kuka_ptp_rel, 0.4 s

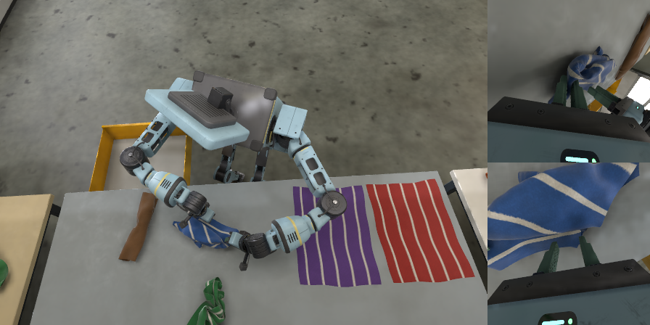R joints 128 13 -93 94 94 -88 90, 490 1 835, 0 -1 -100, -16 -99 1, 40. L joints 118 49 -87 97 115 -61 40, 549 142 841, 0 -64 -77, 0 -77 64, 9. Torso joints 296. Base. Camera 707 327 2000, -41 -20 -89, -34 94 -5

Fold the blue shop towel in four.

R: PTP_REL {A1 -1.52, A2 -0.44, A3 -1.03, A4 -0.28, A5 -1.50, A6 1.23, A7 0.22}
L: PTP_REL {A1 -0.09, A2 0.02, A3 -0.02, A4 -0.04, A5 0.01, A6 0.04, A7 -0.10}
L: GRIP(5.0)
